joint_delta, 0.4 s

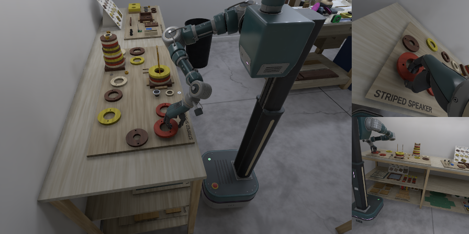R joints 73 9 -110 113 30 -92 114, 400 111 907, 1 0 -100, 100 -1 1, 23, tips 15 29 124, 24 67 125, 6 67 125, -10 40 64, -21 39 57. Torso joints 788. Base. Camera 424 720 1584, -3 -70 -71, -100 6 -1

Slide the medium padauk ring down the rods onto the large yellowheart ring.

R582602581637599428489486t503524491i498486496m500488495r500500495l501501497 T502 B500500500
